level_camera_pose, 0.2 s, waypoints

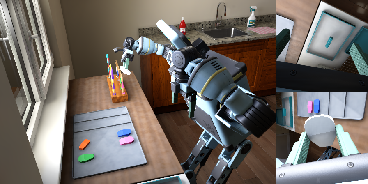R -122 633 1539, -14 62 -77, -40 68 61, 48. L 149 517 831, 0 100 0, 38 0 -92, 110. Base. Camera 903, -3 47 88, 100 6 0
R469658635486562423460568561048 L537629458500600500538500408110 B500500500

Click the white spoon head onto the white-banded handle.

R464654664460559430452552571039 L537630458500600500538500408110
